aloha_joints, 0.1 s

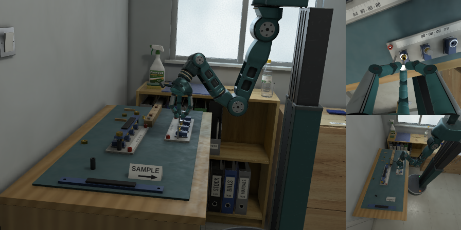R joints -7 9 133 24 -105 157, 409 83 971, 2 1 -100, -73 -68 -2, 10, tips 0 -13 151, 12 7 151, -12 7 151. Torso joints 714. Base. Camera 275 1634 1409, 10 -96 -27, -99 -12 5
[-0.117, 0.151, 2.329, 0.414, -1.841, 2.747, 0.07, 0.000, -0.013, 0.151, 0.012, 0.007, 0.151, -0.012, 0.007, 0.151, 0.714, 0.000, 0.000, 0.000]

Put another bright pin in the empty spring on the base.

[-0.116, 0.115, 2.301, 0.409, -1.777, 2.719, 0.00, 0.000, -0.004, 0.147, 0.000, 0.000, 0.144, 0.000, 0.000, 0.144, 0.714, 0.000, 0.000, 0.000]
